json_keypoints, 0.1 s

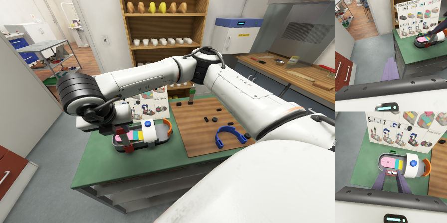R 470 -56 178, 40 -15 -90, -34 -94 0, 35. L 436 331 258, 66 -38 -65, -50 -87 0, 0. Base. Head -35 42. Camera 139 -48 525, 61 -42 -67, -57 -82 0
{"right": {"points": [422.1, -38.4, 286.5, 479.7, -30.0, 178.0, 461.0, -82.0, 178.1]}, "left": {"points": [356.4, 376.8, 335.7, 430.8, 322.4, 258.2, 440.8, 339.8, 258.2]}, "base": [0.0, 0.0, 0.000], "head": [-0.606, 0.730]}

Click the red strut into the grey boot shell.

{"right": {"points": [421.9, -38.6, 282.0, 478.0, -34.5, 173.6, 462.5, -77.5, 173.5]}, "left": {"points": [356.4, 376.9, 335.7, 430.7, 322.5, 258.2, 440.7, 339.8, 258.2]}, "base": [-0.1, 0.0, 0.000], "head": [-0.603, 0.730]}
